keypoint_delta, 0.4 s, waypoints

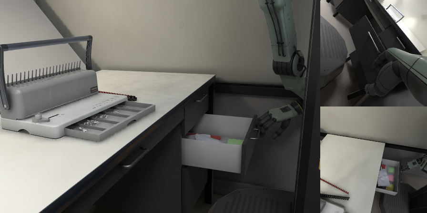R 498 561 1426, -40 89 22, -89 -33 -32, 59, tips 19 17 149, 27 95 149, 5 96 150, -16 95 145. Camera 619, -1 27 96, 100 3 0

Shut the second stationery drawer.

R450507520472495496483476523t500501500i500500500m500500500r499506500
